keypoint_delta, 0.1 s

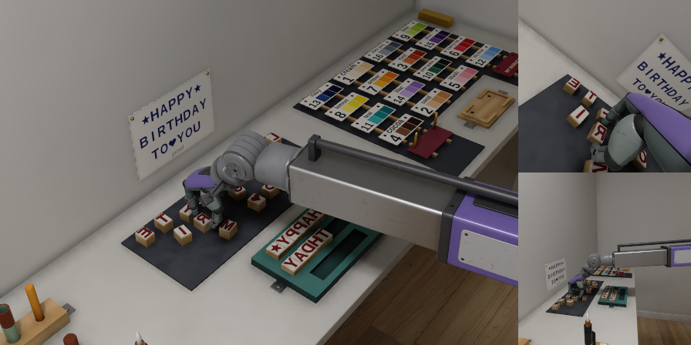R -124 910 969, 0 100 0, -73 0 69, 19, tips 15 21 122, 15 73 123, 7 37 86, -8 31 78, -18 32 70. Base. Camera 1743, -1 64 77, 100 2 0

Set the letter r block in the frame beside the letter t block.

R500506500497500503503500496t500500500i500500500m500500500r500500500l500500500
